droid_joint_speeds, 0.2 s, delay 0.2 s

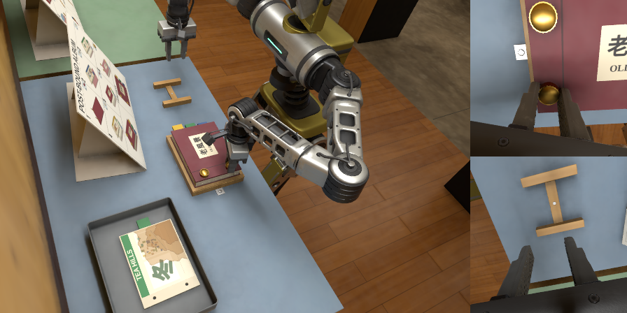R joints 113 69 -105 135 -79 89 -21, 308 -240 141, 0 0 -100, 100 -6 0, 39. L joints 90 56 -96 132 86 -85 -125, 322 185 69, 0 0 -100, -35 -94 0, 24. Torso joints 391. Base. Camera 759 708 906, -42 -49 -76, -86 49 16

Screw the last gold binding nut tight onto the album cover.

[0.00, 0.00, 0.00, 0.00, 0.00, 0.00, 0.00, 0.64, 0.04, 0.00, -0.05, 0.00, 0.02, 0.03, -1.59, 0.86, 0.000, 0.000, 0.000, 0.00]
